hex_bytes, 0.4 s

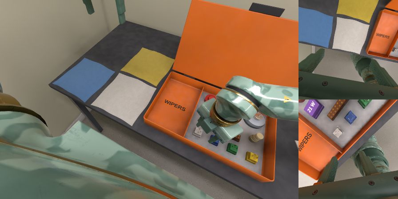R 189 447 160, 0 100 1, 46 1 -89, 52. L -133 214 447, 0 100 0, 88 0 -48, 110. Base. Head 29 57. Camera 615, 0 84 54, 100 0 0

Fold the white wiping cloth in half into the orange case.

80080080080080080086D80080080080080080000085CCE375A800800
